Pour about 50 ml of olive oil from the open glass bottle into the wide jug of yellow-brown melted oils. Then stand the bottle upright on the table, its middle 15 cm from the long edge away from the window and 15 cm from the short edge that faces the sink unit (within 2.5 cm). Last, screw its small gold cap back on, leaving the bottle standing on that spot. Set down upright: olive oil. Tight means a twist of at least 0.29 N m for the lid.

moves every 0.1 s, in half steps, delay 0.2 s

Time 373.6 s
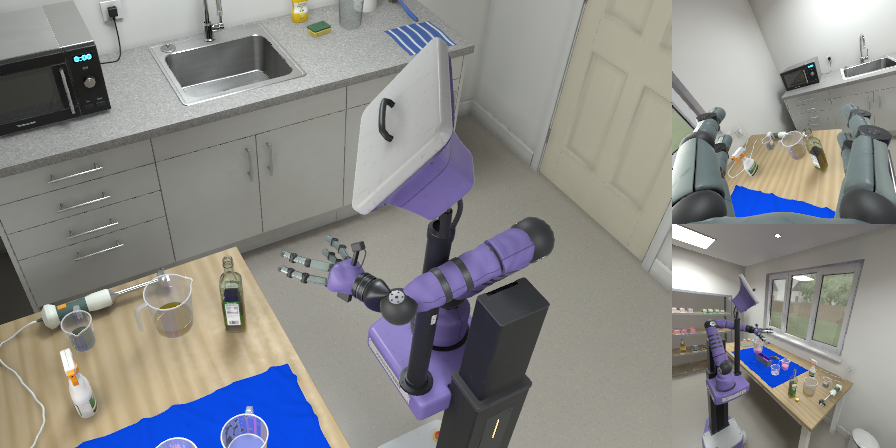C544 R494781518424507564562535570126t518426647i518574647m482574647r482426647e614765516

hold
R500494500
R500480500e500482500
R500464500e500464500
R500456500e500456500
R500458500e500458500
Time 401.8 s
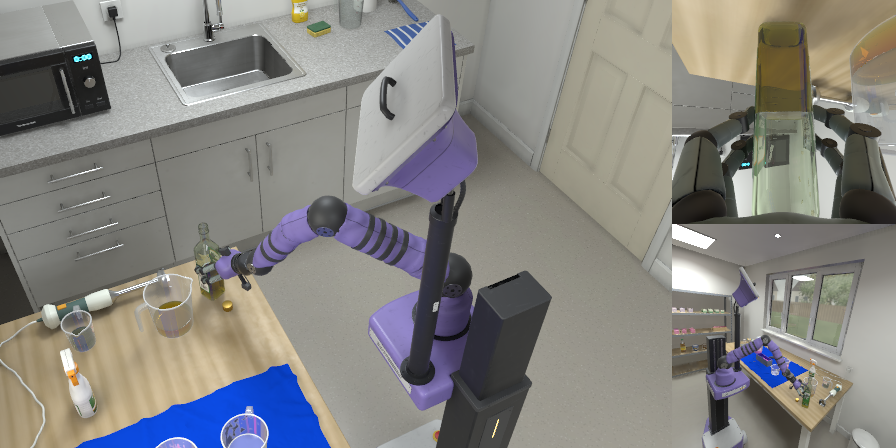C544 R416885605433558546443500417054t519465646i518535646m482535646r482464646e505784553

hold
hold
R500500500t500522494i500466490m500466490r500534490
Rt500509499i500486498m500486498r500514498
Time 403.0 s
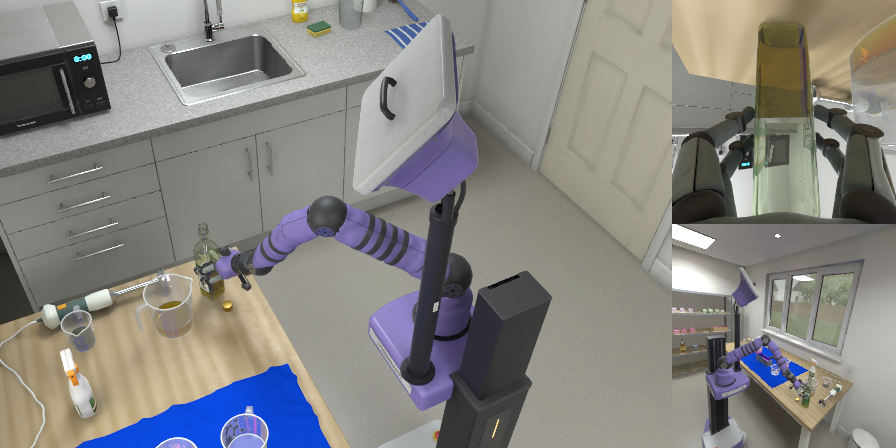C544 R416885605433558546444500417064t519460646i518540647m482540647r482460647e504784553

R503500499
R513500492
R527498482i500499500m500499500
R542498470498502499500
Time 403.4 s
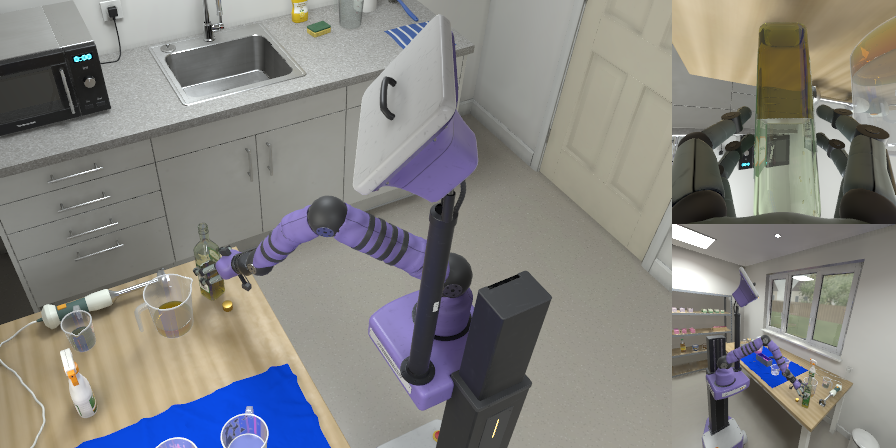C544 R416886605433558546443500418072t519456646i518544647m482544646r482456647e504784553

R552500465496504495500t500502500i500498500m500498500r500502500
R546500471492506487500t500505500i500495500m500495500r500505500
R533502479485510480500t500507500i500493500m500493500r500507500
R523504484482514476500t500505500i500490500m500495500
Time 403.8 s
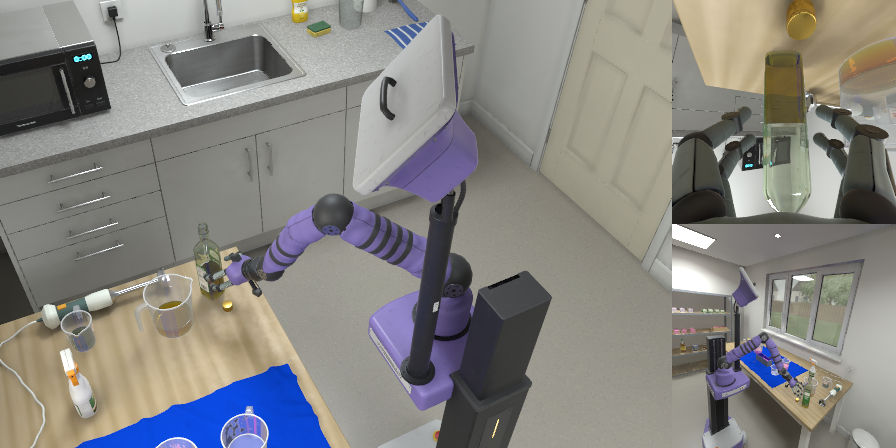C544 R426886598435561546442500419070t519457646i518543647m482543646r482457647e508779549

R518506483482514476500t500506500i500494500m500494500r500506500
R511512481481514478500t500505500i500495500m500495500r500505500
R501518481480514479500t500506500i500495500m500493500r500507500
R493526481482514481500t500505500i500495500m500490500e478568432
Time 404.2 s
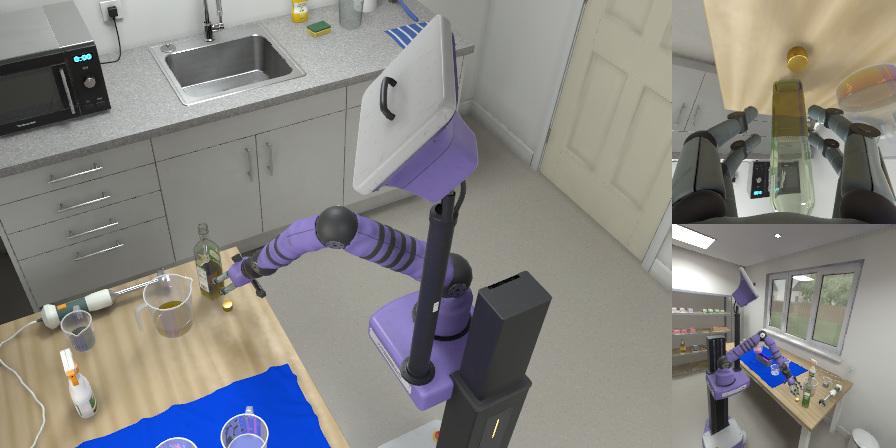C544 R432887594451577542434500425054t519465647i518535647m482536646r482464647e510778538

R492530483483514482500t500505500i500495500m500494500r500505500e475568454
R491528484487512487500t500505500i500495500m500495500r500505500
R495522489490508491500t500505500i500494500m500495500r500506500
R497518491491506492500t500505500i500494500r500506500
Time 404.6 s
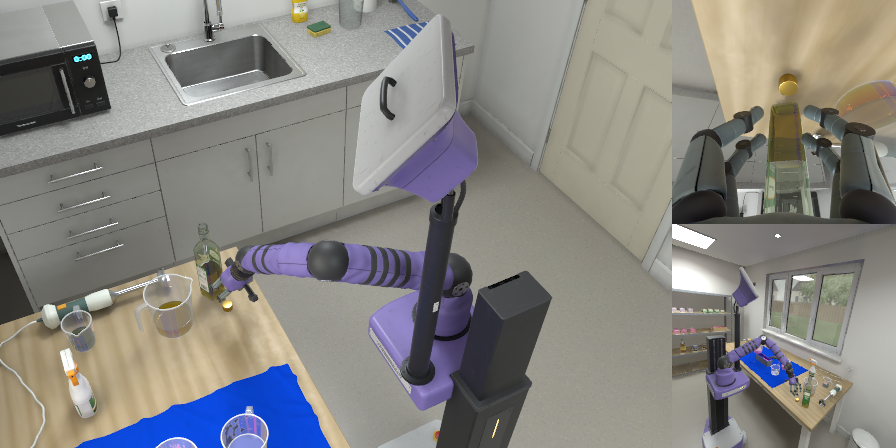C544 R431893590466587536427500431044t519470647i518530647m482528646r482470647e505792524

R496514495493504493500t500503499i500495499m500496499r500505499
Rt500510497i500485495m500486496r500514495
R500500500498502499500t500502500i500496499m500497500r500504499
Rt500506499i500491498m500491498r500509498
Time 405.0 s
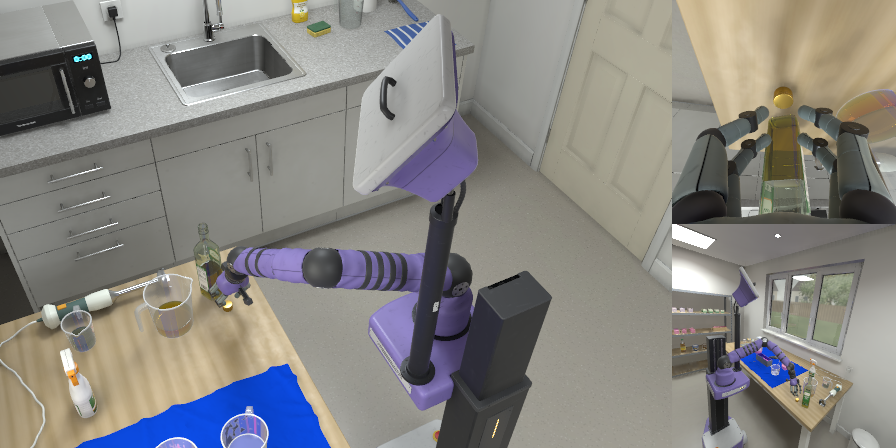C544 R430897588474591531424500435030t519477646i518523646m482523646r482477646e502797524

Rt500496502i500507503m500506503r500494503
R502500501m500506502r500494502
Ri500507502
R500500500m500503500
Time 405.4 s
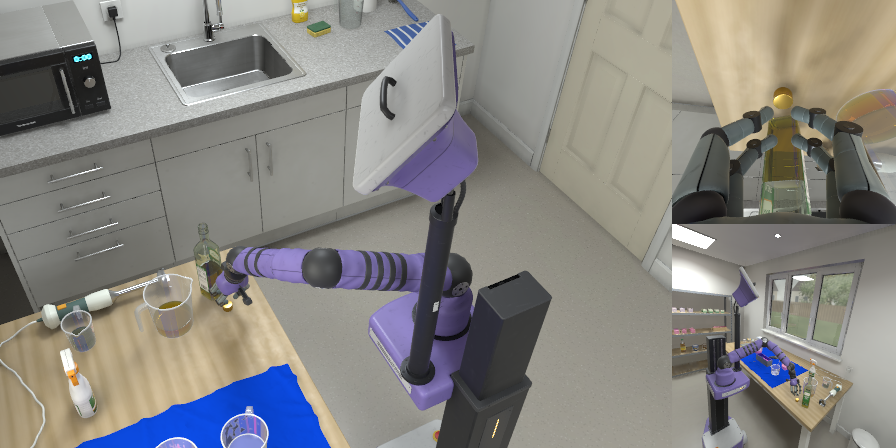C544 R430897588474592531423500436021t519480646i518518646m482518646r482482646e502798524

R499500502
hold
R500500500
hold
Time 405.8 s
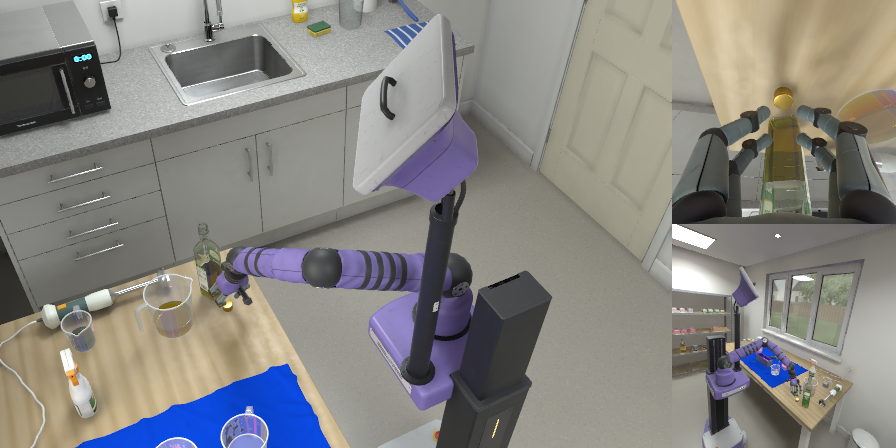C544 R430897588474592531423500436029t519478647i518522647m482523647r482477647e502798524

hold
R499512502496498495500
R497524505490498491500m500499500r500501500
R494534508485500487500
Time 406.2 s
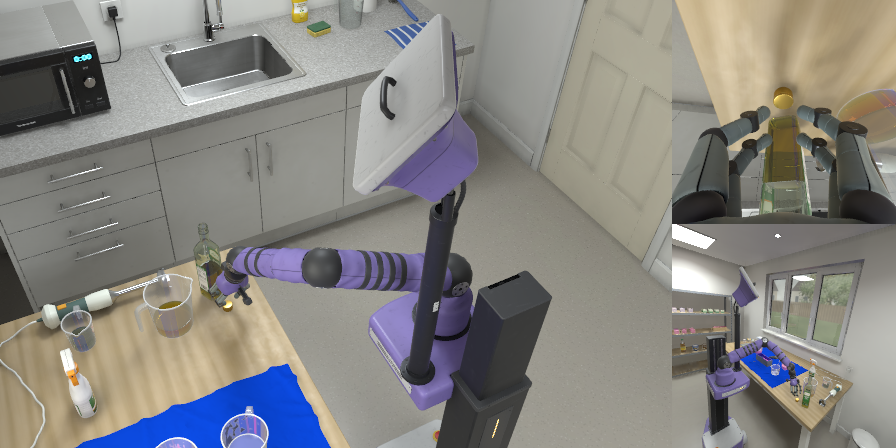C544 R430898588474592530423500436029t519477647i518523647m482523646r482477647e502798524

R494540508483500486500t500502500i500498500m500498500r500502500
R496540507487500491500t500504499i500494499m500495499r500505499
R497534505493500496500t500502500i500498500m500499500r500501500e488528518
R499524502e493522503
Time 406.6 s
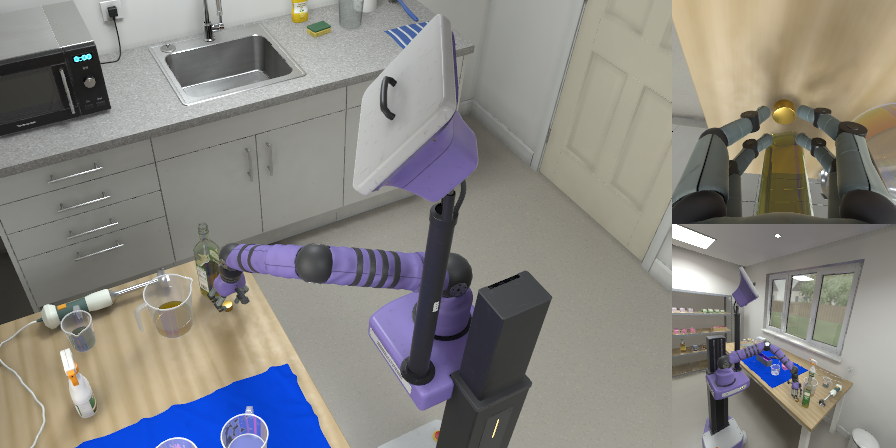C544 R429906589483597520424500435027t519478647i518522647m482521646r482478647e497803532

R500516500
R502508501
R500502500
hold
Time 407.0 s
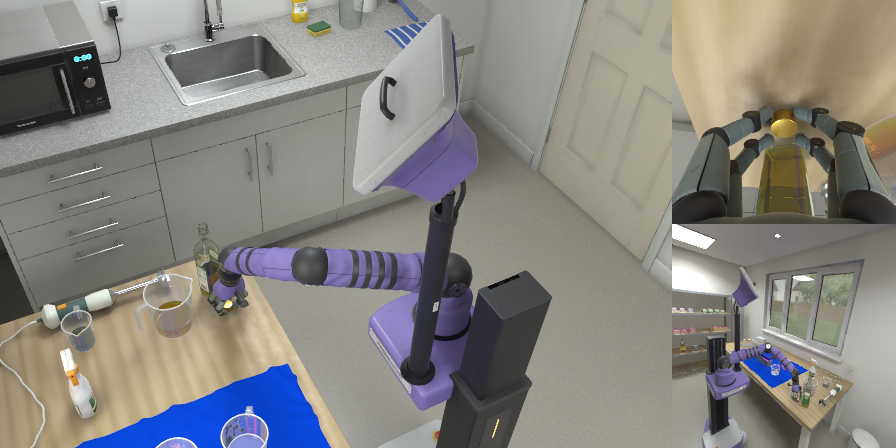C544 R428911590485597518424500435024t519480647i518520647m482520646r482480646e495808535

Rt500503500i500497500m500498500r500502500
Rt500505500i500495500m500496500r500505500
Rt500505500
Rt500505500i500495500m500496500r500505500
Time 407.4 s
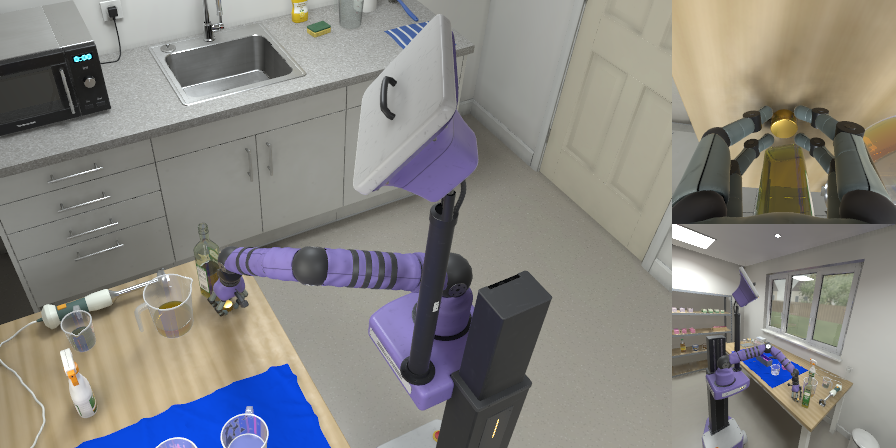C544 R428911590484597518424500435022t519481647i518519647m482520646r482480646e495808535

Rt500505500i500495500m500496500r500505500
Rt500505500i500495500m500496500r500505500
Rt500501500i500498500m500499500r500501500
Rt500504498i500494498m500494498r500506498
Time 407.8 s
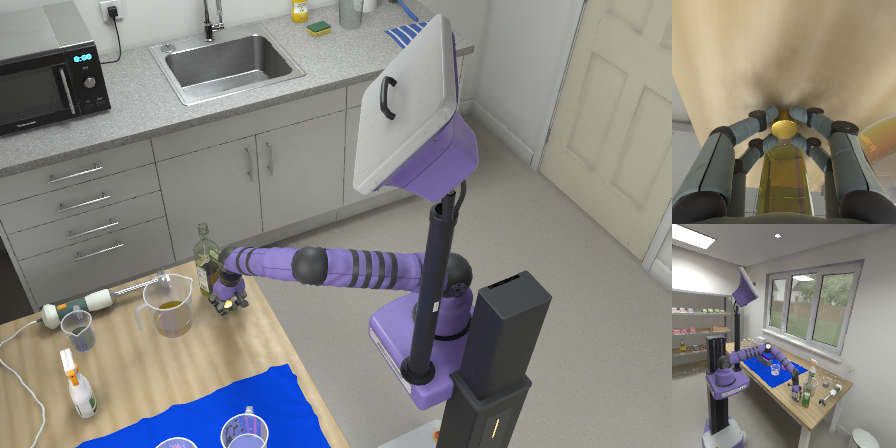C544 R428911590484597518424500435012t519487647i518515647m482516647r482485647e495808535

Rt500507496i500489495m500489495r500510495
Rt500509496i500486494m500487495r500513494
Rm500488495
hold
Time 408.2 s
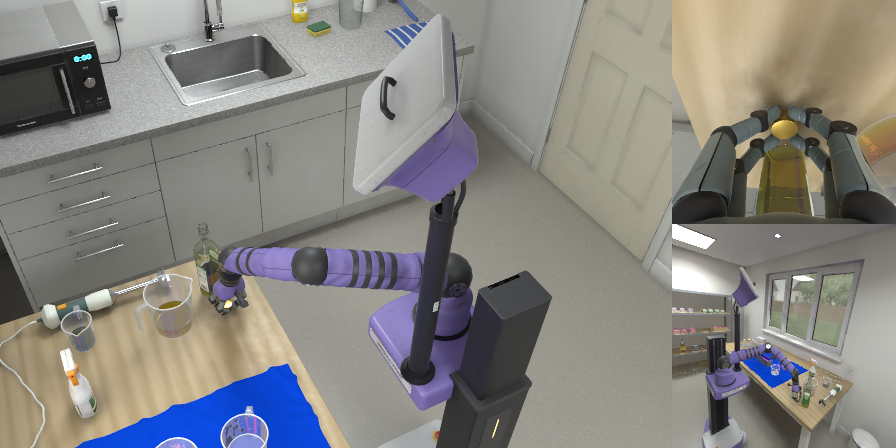C544 R428911590485597518424500435007t519489646i518513646m482514646r482487646e495808535

Ri500488495
hold
hold
R503488499503494499500
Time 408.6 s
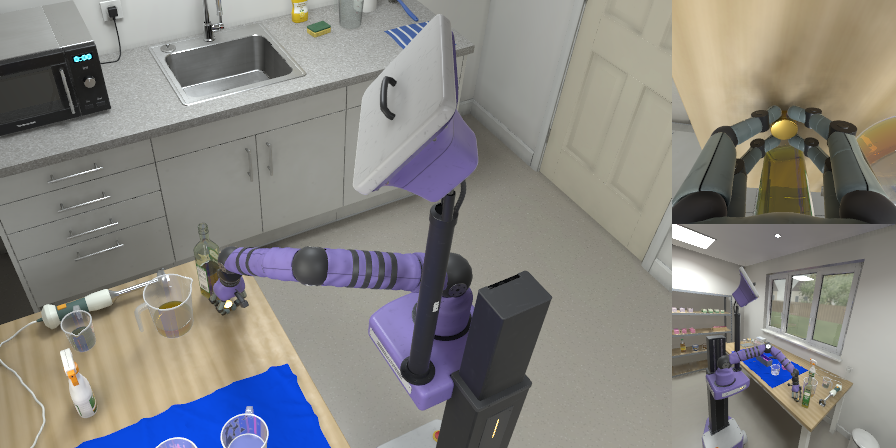C544 R428911590485597518424500435006t519490646i518512646m482513645r482488646e495808535

R504472498503488499500
R503454495506482499500
R504444493507478497500
R506434492507472497500
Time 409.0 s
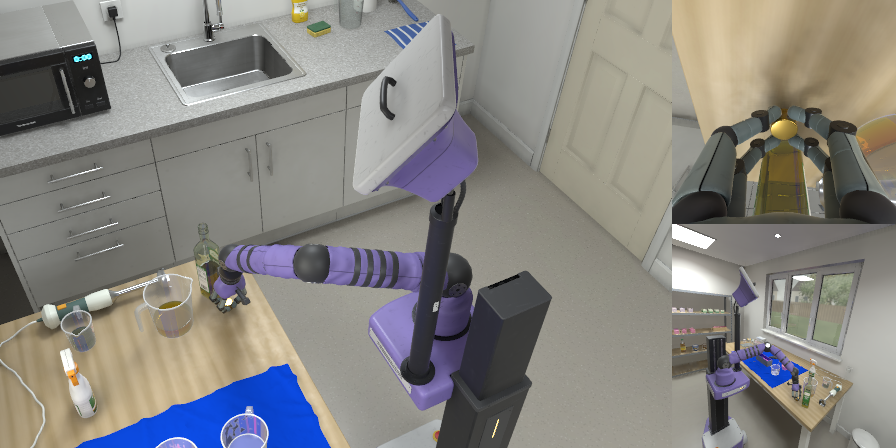C544 R429907590484597519428501431006t519490646i518512646m482513645r482488646e496806534

R504426493507468497500e524450490
R502426494506468494500
R499430494504466493500
R498432496503466495500
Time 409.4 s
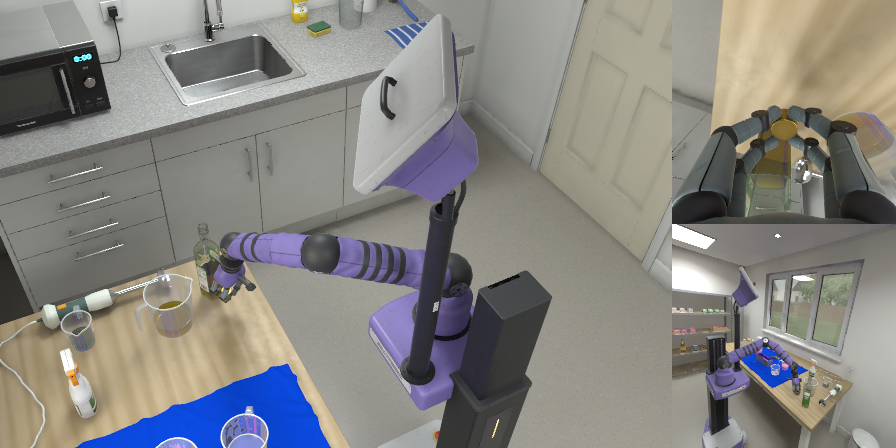C544 R430894588481596520443506418006t519490646i518512646m482513645r482488646e501795532

R499432497503468495500
R498432496503468495500e520464509
R497432498503466495500e520468509
R494430498503466495500e519470515
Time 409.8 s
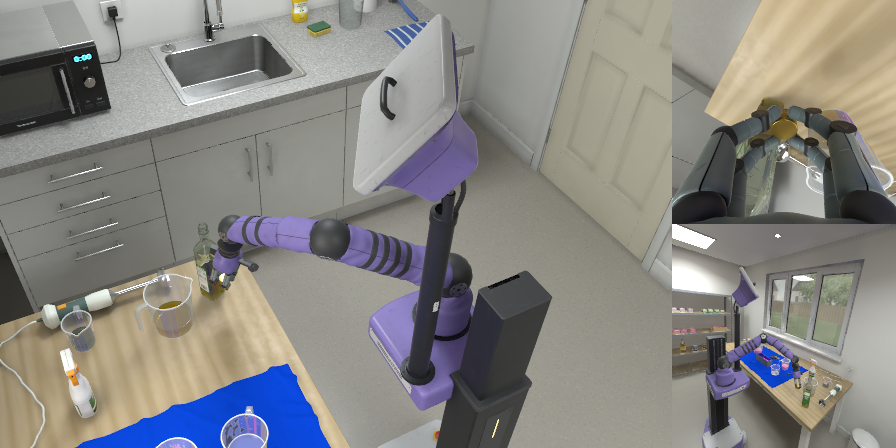C544 R429877587480596518469511406006t519490646i518512646m482513645r482488645e506785534

R492428502503466495500e515472520
R487428505502466497500e511476527
R481428507499468497500e506484531
R477426509501468496500
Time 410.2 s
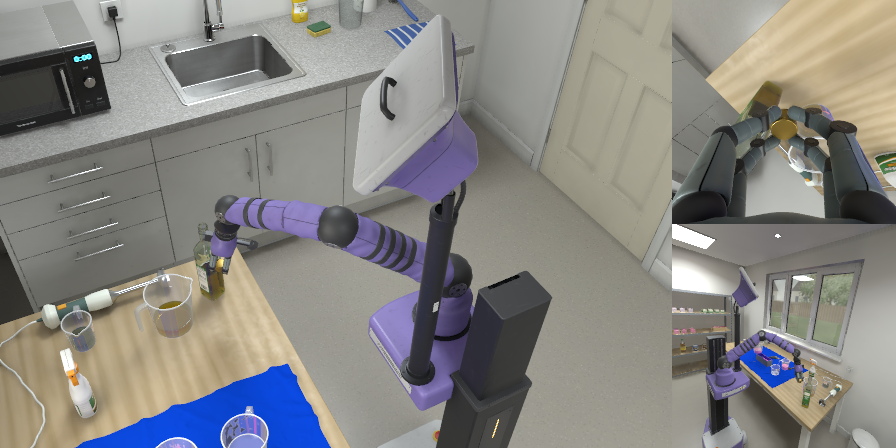C544 R428861587479597515496514401006t519490646i518512646m482513645r482488645e510778537

R476426510501466496500
R474430514501466498500
R472438517501466498500
R467456521502468497500
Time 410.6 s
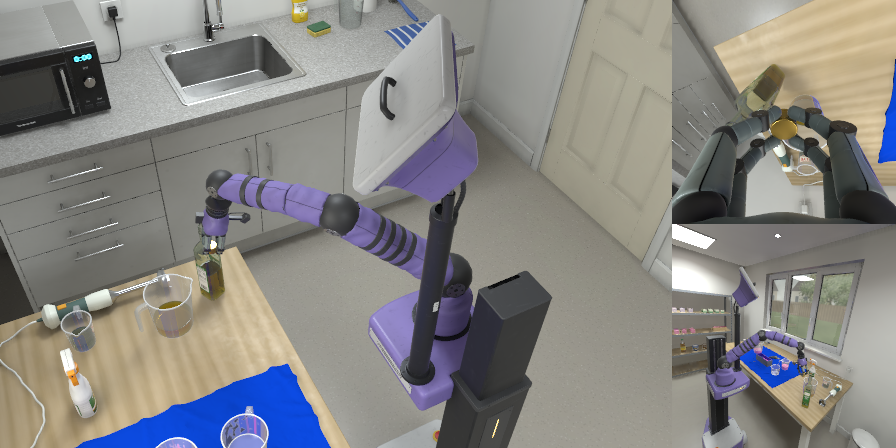C544 R423844589479597510521515403006t519490646i518512646m482512645r482488645e511775545

R462474528502470497500
R464490529504476498500
R469502528503482499500
R477506520502488501500
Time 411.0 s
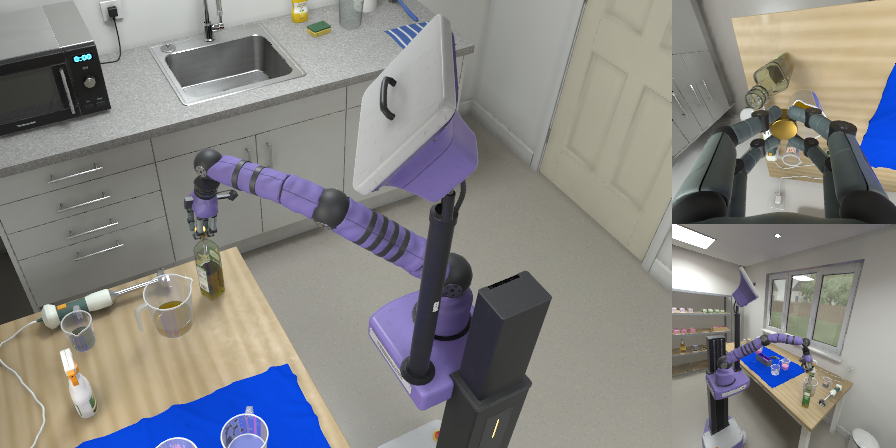C544 R415836594479598507544516412006t519490646i518512646m482512645r482488645e506782557

R484506516500492500500
R493502507500496500500
hold
hold
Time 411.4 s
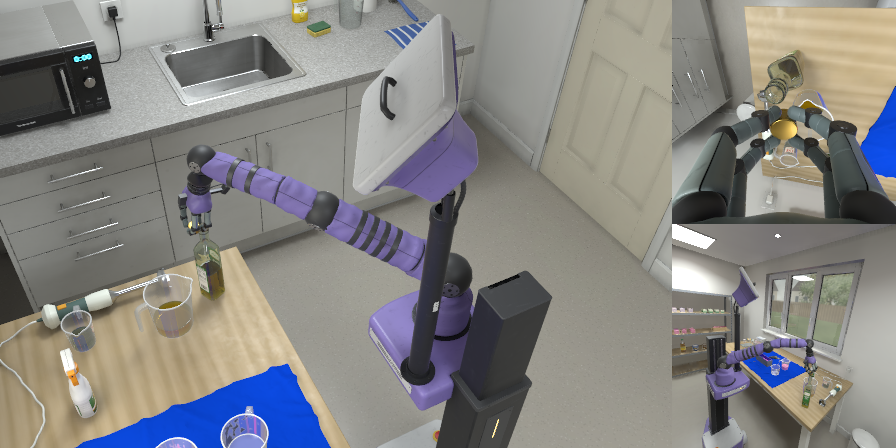C544 R411837598479598506552517416006t519490646i518512646m482512645r482488645e501793567

hold
hold
R509502508501494496500
R518504517498490492500
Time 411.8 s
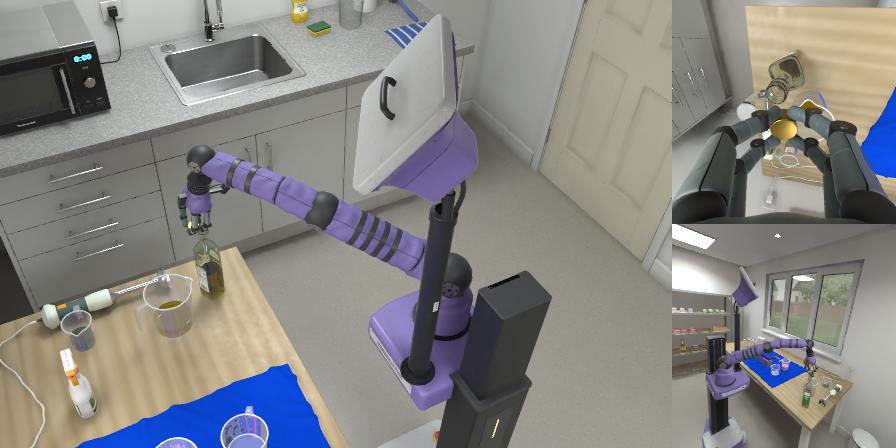C544 R410837598479598506552517416006t519490646i518512646m482512645r482488645e501794568

R518506524498490492500
R515506524499490494500
R512506518
R508504513498498499500
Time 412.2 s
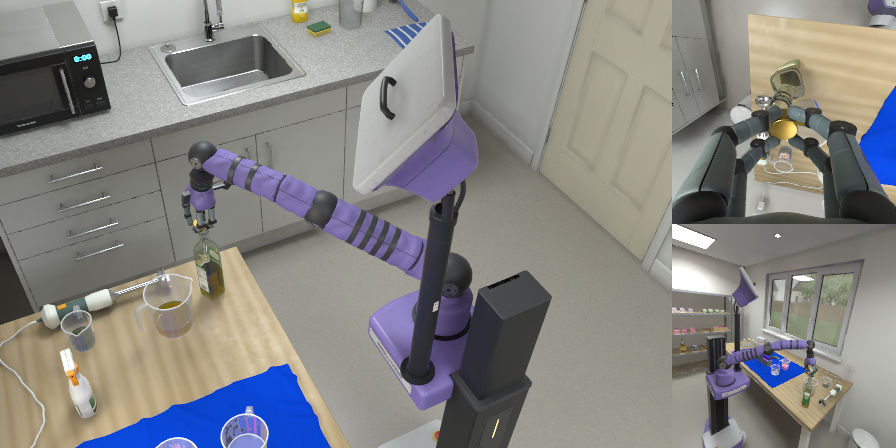C544 R414838602484599505558513420006t519490646i518512646m482512645r482488645e500796572

R504502508498500499500
R502504508496500499500
R503504507491500503500
R503504507485500504500
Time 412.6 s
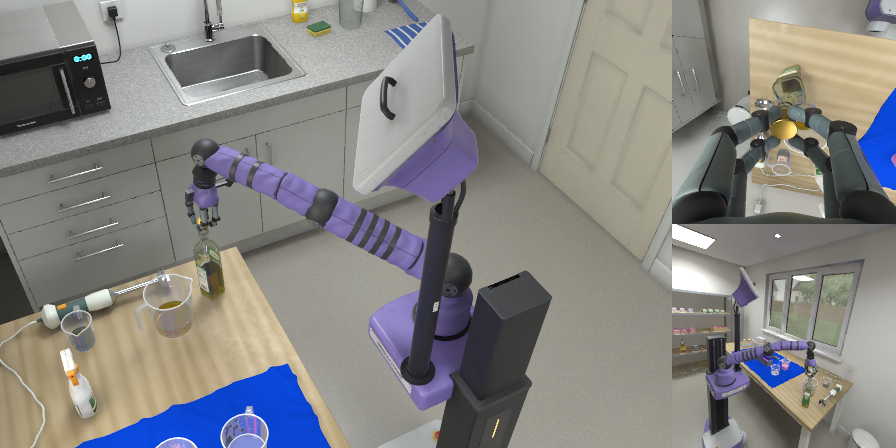C544 R415839605484599503560512421006t519490646i518512646m482512645r482488645e501797574

R501504503482500505500
R499508504483500503500
R502502501
R502500501497500501500
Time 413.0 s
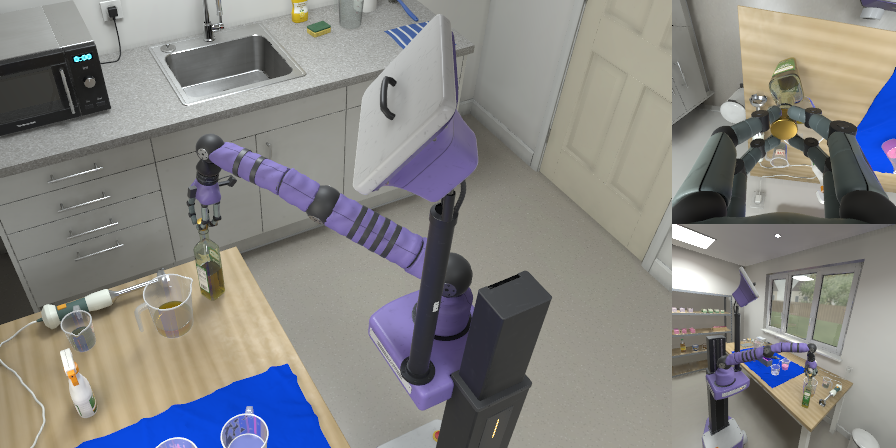C544 R415841606481598491559504420006t519490646i518512646m482512645r482488645e501798579

R501500498499500502500
R500500500
hold
hold
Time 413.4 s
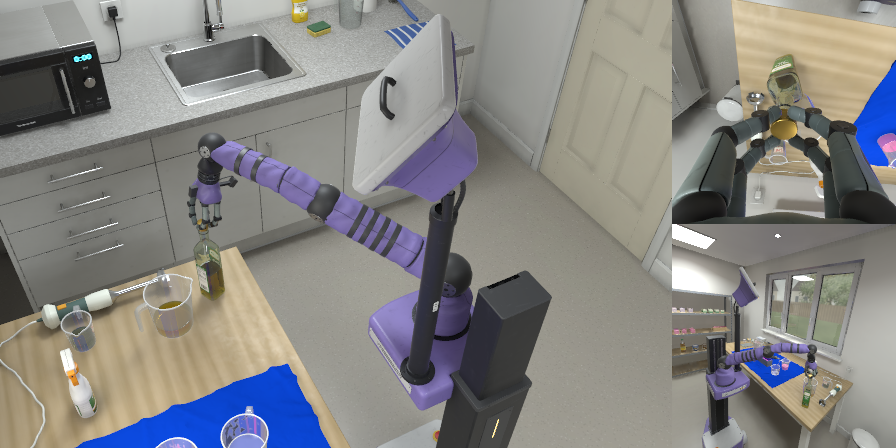C544 R415841606480597489559503420006t519490646i518512646m482512645r482488645e502798580

R500506500498500499500t499508497i500486494m500488495r500513495
R501510498496500499500t499510495i500482492m500485493r500516493
R500512500m500484493r500517492
R500510500t499510495i500482491
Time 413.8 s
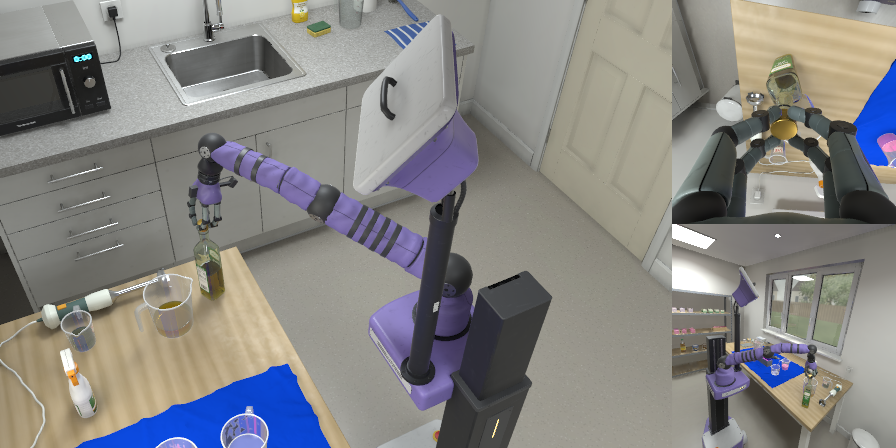C544 R415842606481597488559502420006t519490646i518512646m482512645r482488645e502799580

R498510499499510497500
R498512499499520497500r500516493
R500512500499528497500
R500510500500536500500
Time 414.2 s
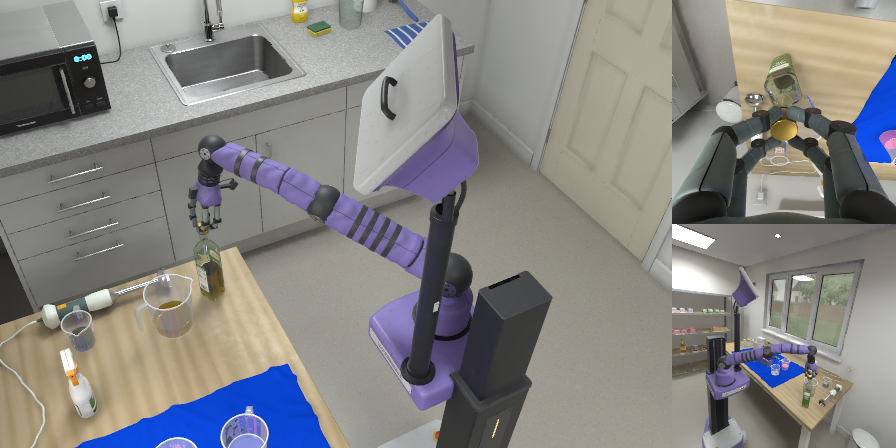C544 R415843606481597488555500417004t519491645i518512646m482512645r482489645e502799580

R499510502500538500500e504472462
R501510498500538500500
R498510499500538500500
R500510500500538500500
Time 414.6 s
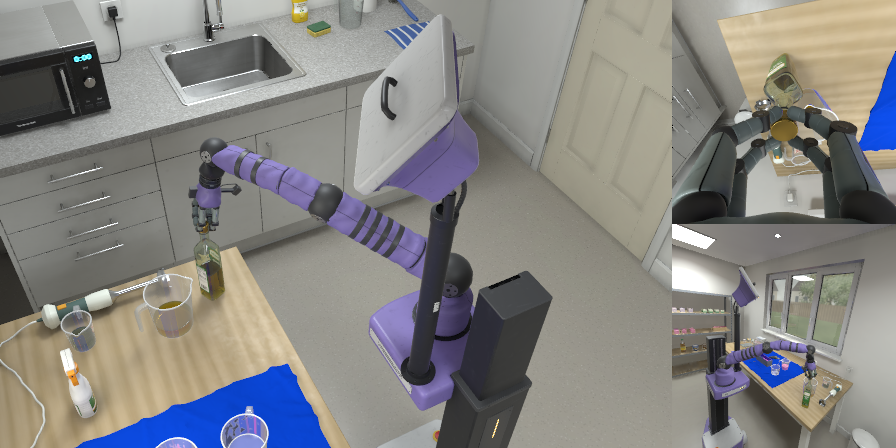C544 R415843605478597493532500405004t519491645i518512645m482511645r482489645e503792574

R500510500498538499500
R500510500498538499500
R500510500500538500500
R498512499501538498500
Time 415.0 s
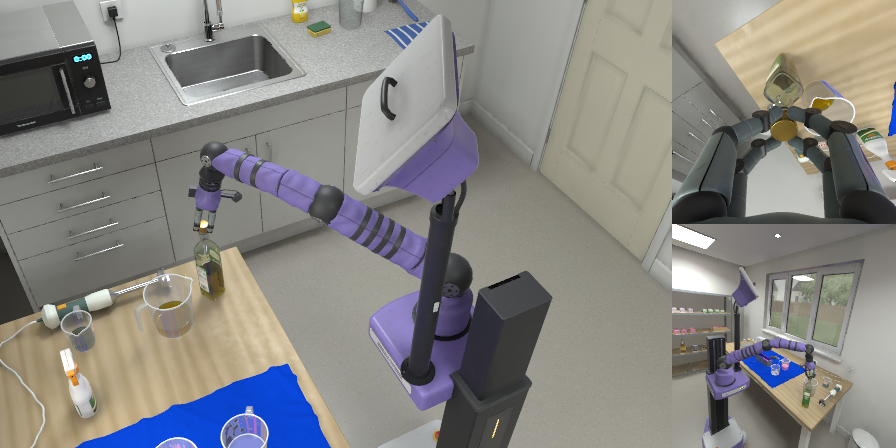C544 R415843605477597499504500400004t519491645i518512645m482511645r482489645e503789569

R500512500501538498500
R500512500500538500500
R500510500500538500500
R499512502500538500500
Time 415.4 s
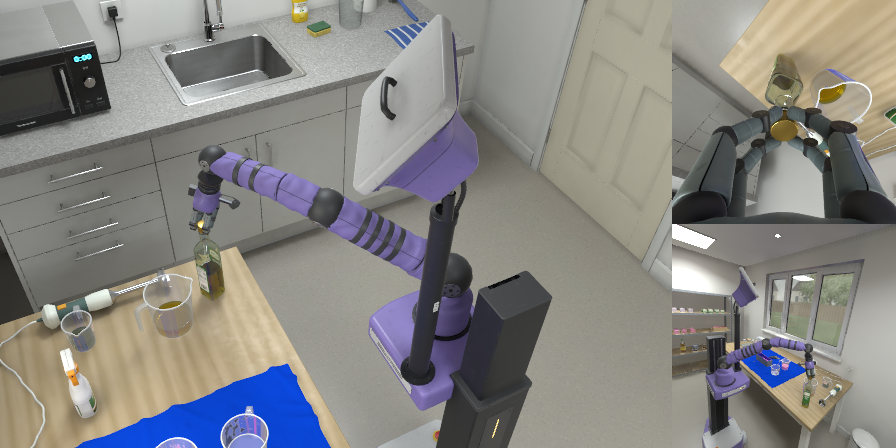C544 R416843605478597506476500403004t519491645i518512645m482511645r482489644e503788565

R498512499500538500500
R500512500501538498500
R499512502501540498500e487520487
R498512499500540500500e488520489
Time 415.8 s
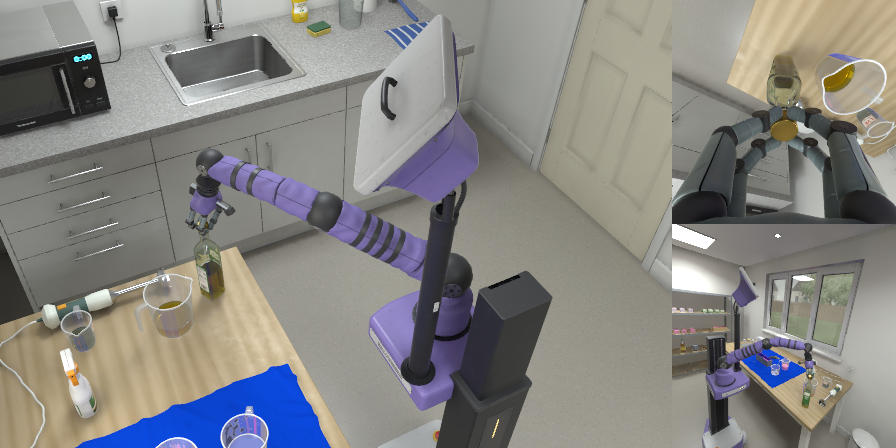C544 R416843605480597511449500414004t519491645i518512645m482511645r482489644e502788562

R498512499500538500500e490520493
R499512502500538500500
R499512502500538500500
R499512502501538498500
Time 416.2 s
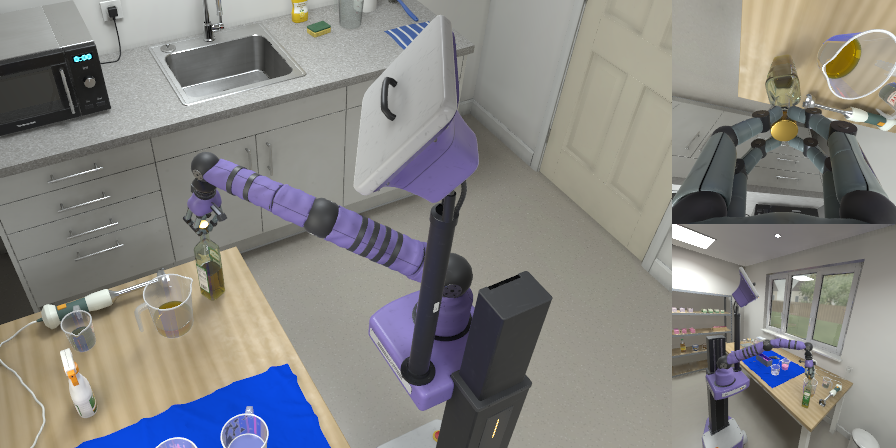C544 R415843605484597516427500432004t519491645i518512645m482511645r482489644e500792560

R499512502501538498500
R499512502500538500500
R500512500499538502500
R499512502499536502500
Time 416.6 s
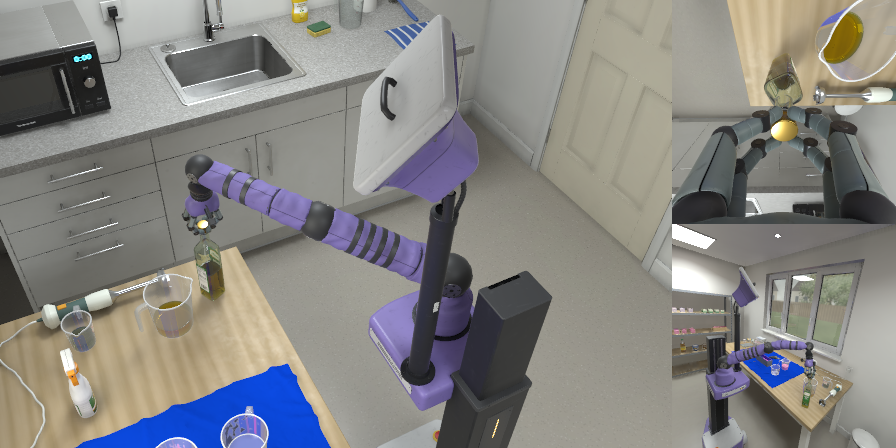C544 R415843605490597520411500455004t519491645i518512645m482511645r482489644e498797562

R499512502502524501500
hold
hold
hold
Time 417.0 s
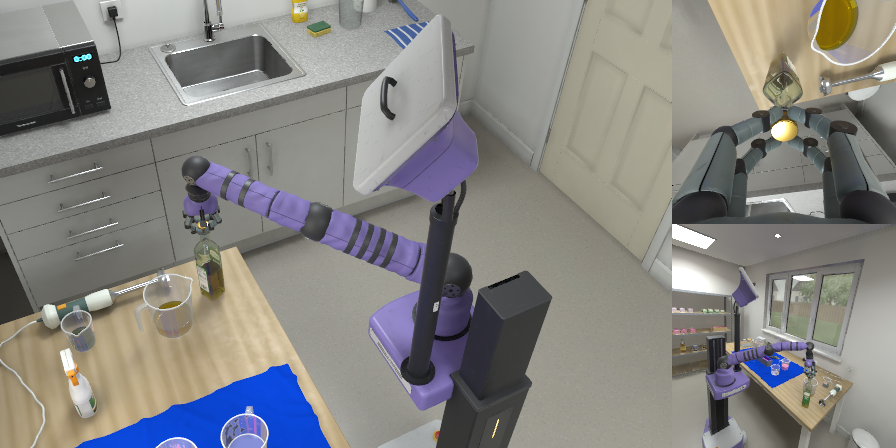C544 R416843605492597522403498475004t519492645i518512645m482511645r482489644e497801565

R499506502
R500500500i500483492
Rt499503498i500489495m500491496r500509496
R502500501t499493501i500502499m500503500r500497500
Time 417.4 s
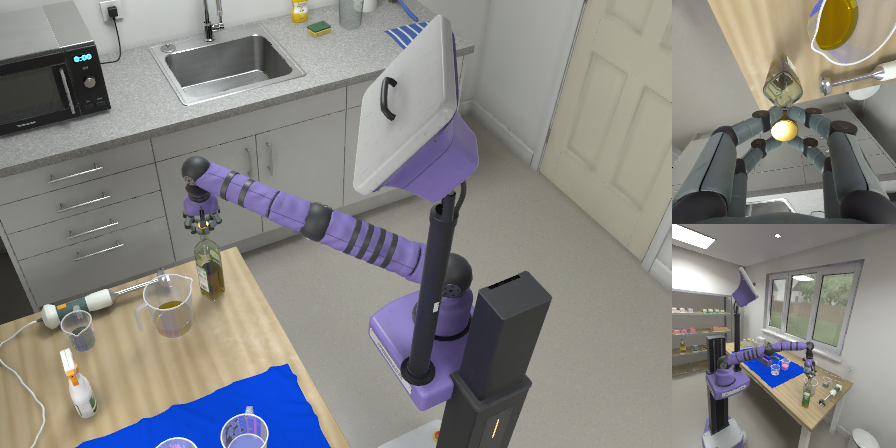C544 R416843605492597522403498475004t519491645i518512645m482511645r482489644e497801566

Rt499486502i500510501m500511502r500488502
Rt499486502i500512502m500513502r500487502
Rt500489502i500512502m500512502r500488502
Rt500496501i500506501r500495501
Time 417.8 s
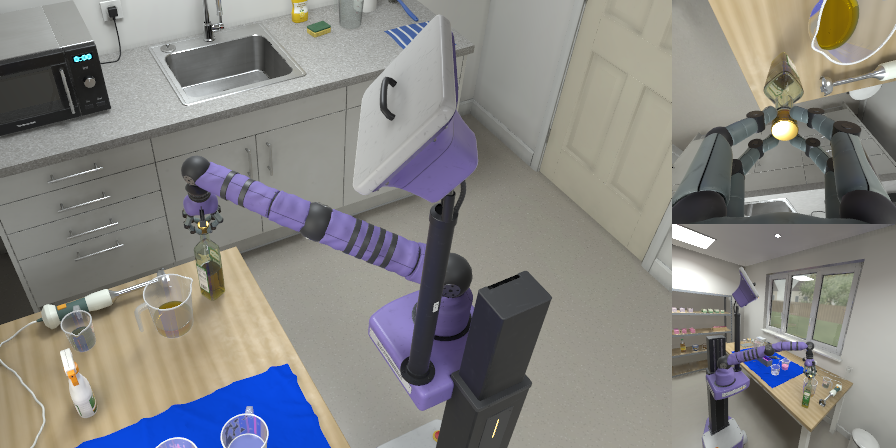C544 R416843605493597522403499475019t519482646i518517646m482517646r482483645e497801566

Rt500500499i500501500m500501500r500499500
R500498500497498501500t500501500r500501500
R499498502490488501500t500501500
R499498504483478503500m500499500
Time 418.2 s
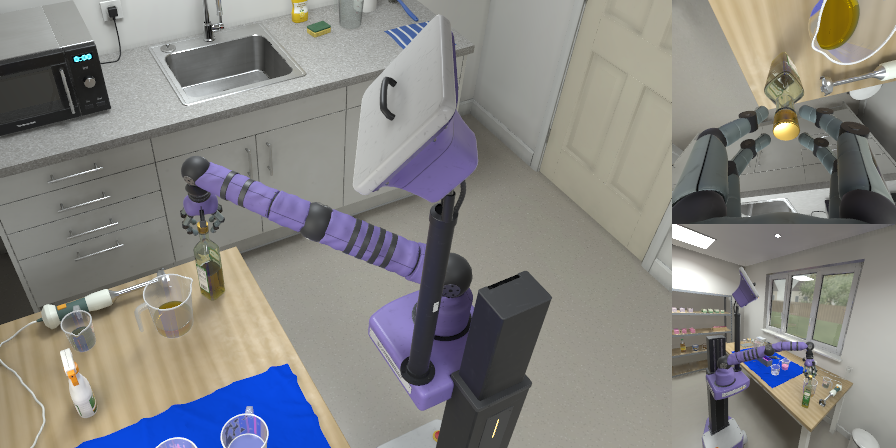C544 R416843605493597523403499475033t518476647i518525647m482525647r482475647e497801566

R499498504481472504500
R502496501482466505500
R501500503493440500500
R501498498507410497500
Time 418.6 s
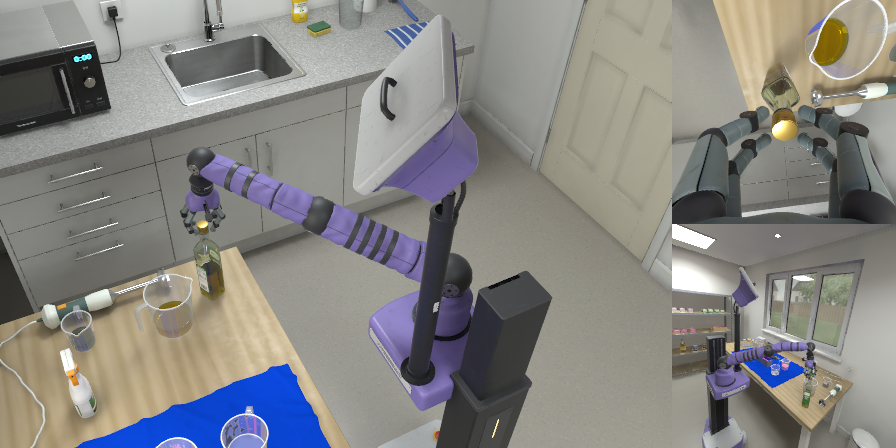C544 R415843605488599509409493458031t518476647i518524647m482524647r482476647e498800571

R500500500513398495500
R501498498515396496500
R501502503515396496500
R501498498515396496500
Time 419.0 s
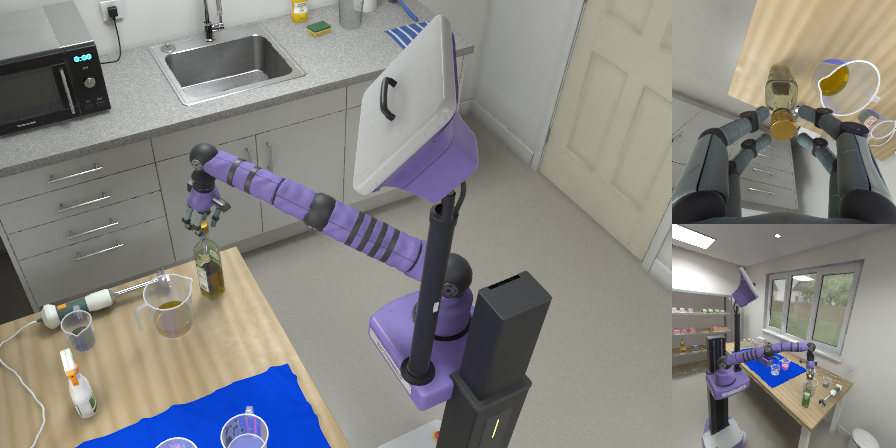C544 R415843605487599504455498410031t518477647i518524647m482524647r482476647e499800574

R500500500515396496500
R500500500512400496500
R502500501499428502500
R502500504486458507500
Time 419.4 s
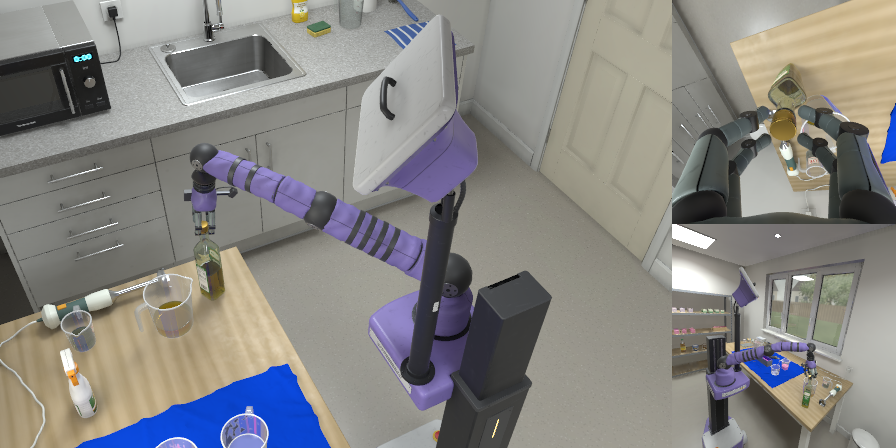C544 R415843605486599504533508406031t518477647i518524647m482524647r482476647e500798573

R501498506479470510500
R501498503481474511500
R502502504488484507500
hold
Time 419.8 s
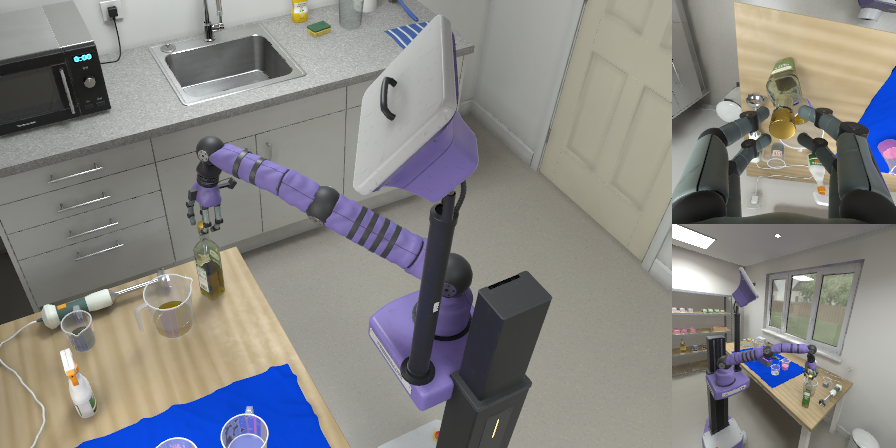C544 R415843605482598489563503422031t518476647i518524647m482524647r482476647e501799579

hold
Rt500504500i500497500m500497500r500503500
Rt500506500i500494500m500495500r500505500
R500498500t500506500m500495500r500505500
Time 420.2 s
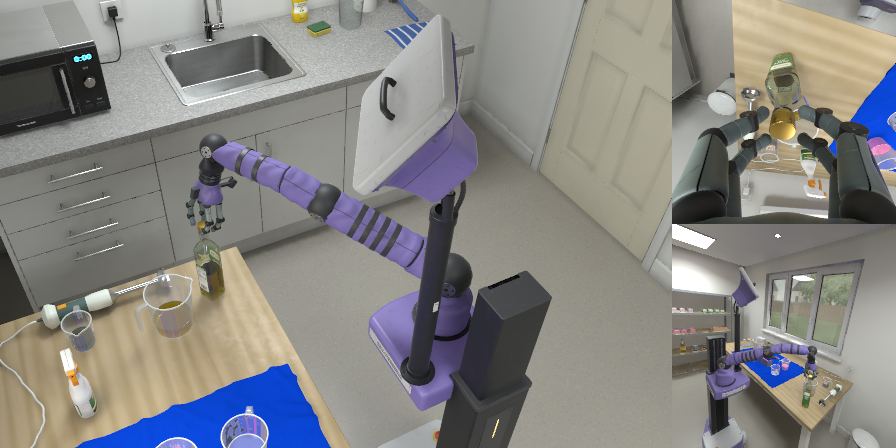C544 R416843605480597485567502425031t518476647i518524647m482524647r482476647e502798581

Rt500506500i500494500m500495500r500505500
Rt500506500i500494500m500495500r500505500
R500500500t500506500i500494500m500495500r500505500
Rt500506500i500494500m500495500r500506500
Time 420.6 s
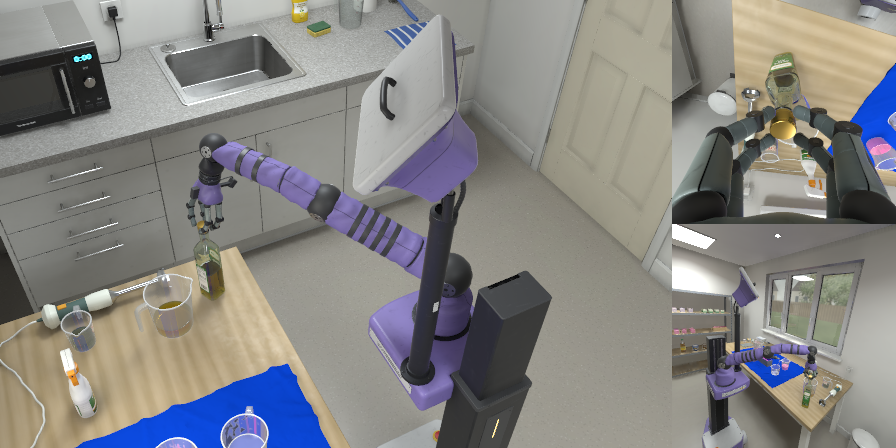C544 R416843606480597485566502425017t518484647i518517647m482518647r482482647e502799581

Rt500501500i500494500m500499500r500506500
Rt500504498i500495498m500495498r500505498
Rt500509495i500488494m500487494r500511494
Rt500514493i500482490m500480491r500518491
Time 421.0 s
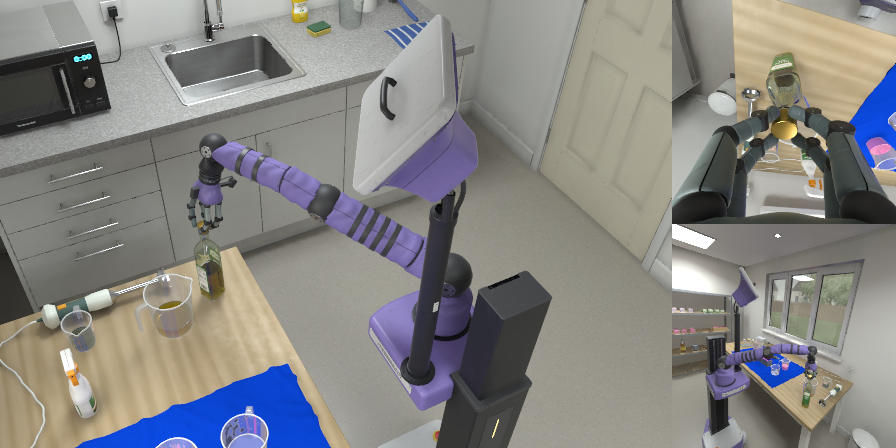C544 R416843606480597485566502425009t518487648i518513648m482516647r482485648e502799582

Rt500514493i500480490m500480491r500520491
hold
R500502500498504499500t499511495
R500504500498510499500e496498488
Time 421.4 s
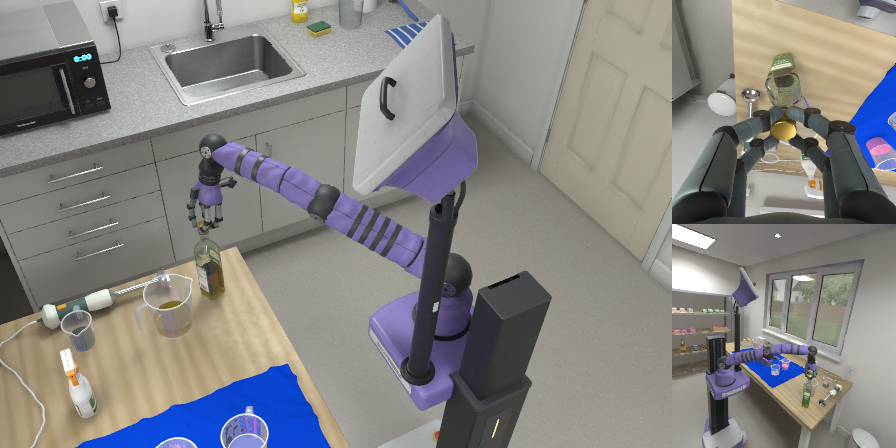C544 R416843606481597485566502425004t519492645i518511646m482512646r482486646e502799581

R498508499498522499500
R497510498498532499500
R500510500498536499500
R500510500500538500500
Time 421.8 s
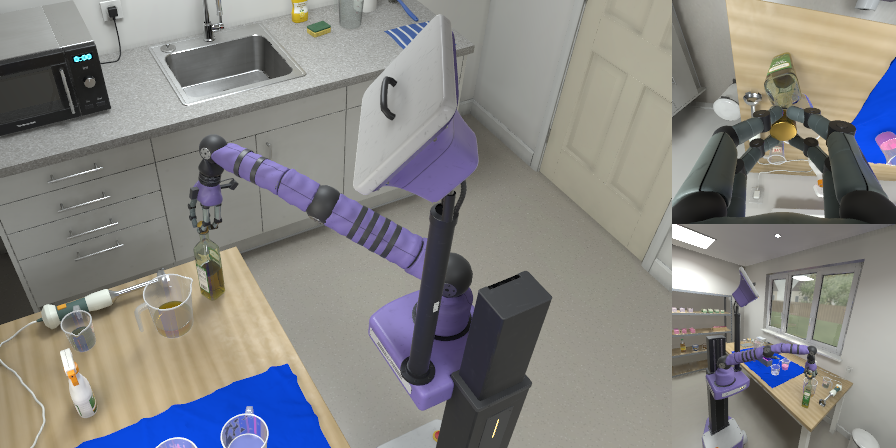C544 R416843605480597487557500418003t520492645i518511646m482512646r482486646e501798579

R499508497500538500500
R498508499499538502500
R498508499499540502500
R501508498500540500500
